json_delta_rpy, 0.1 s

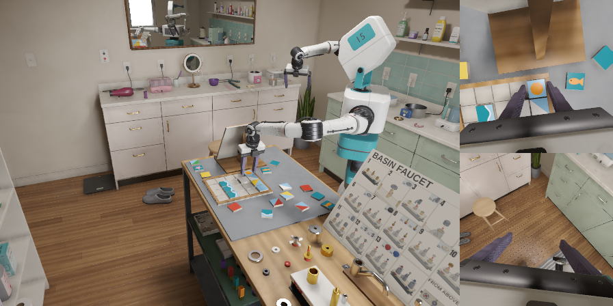R 441 -283 337, 0 -50 -87, -100 0 0, 128. L 540 356 36, 12 -12 -98, -71 -71 0, 56. Base. Camera 101 1706 850, 33 -83 -45, -93 -38 1

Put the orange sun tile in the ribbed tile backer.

{"left": {"grip": 0.48}}
